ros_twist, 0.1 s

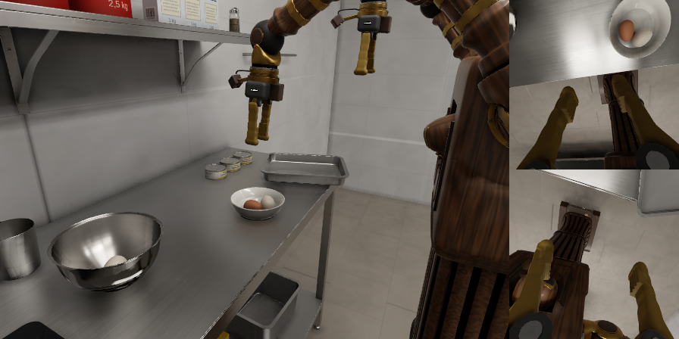R 343 -127 410, 0 -1 -100, 0 -100 1, 100. L 520 125 266, 6 6 -100, 9 -99 -5, 47. Camera 187 748 437, 45 -83 -34, -88 -48 1

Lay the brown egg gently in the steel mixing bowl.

right_twist: {linear: {x: 0.000, y: 0.000, z: 0.000}, angular: {x: 0.00, y: 0.00, z: 0.00}}
right_gripper: {position: 0.100}
left_twist: {linear: {x: 0.066, y: -0.116, z: -0.198}, angular: {x: 0.15, y: -0.12, z: 0.15}}
left_gripper: {position: 0.047}
